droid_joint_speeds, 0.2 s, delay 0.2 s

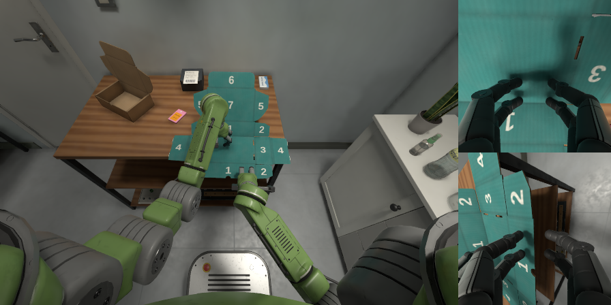R joints -37 -43 48 103 4 -92 -115, 423 -65 809, 62 -3 -79, -78 3 -62, 34, tips 18 -25 147, 18 25 147, -18 24 147, -18 -25 147. L joints -17 25 15 73 42 -127 -31, 610 47 821, 21 -1 -98, 4 100 0, 40, tips 18 28 146, 18 -28 146, -18 -28 146, -18 28 147. Torso joints 650. Base. Head 0 56. Camera 98 -1 1485, 56 0 -83, 0 -100 0

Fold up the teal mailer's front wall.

[0.00, 0.00, 0.00, 0.00, 0.00, 0.00, 0.00, 0.73, 0.000, 0.000, 0.000, 0.000, 0.000, 0.000, 0.000, 0.000, 0.000, 0.000, 0.000, 0.000, 0.00, 0.00, 0.00, 0.00, 0.00, 0.00, 0.00, 0.71, -0.002, -0.009, -0.004, 0.000, 0.015, 0.000, 0.000, 0.021, -0.006, 0.000, -0.027, -0.005, 0.000, 0.000, 0.000, 0.00, 0.00, 0.00]
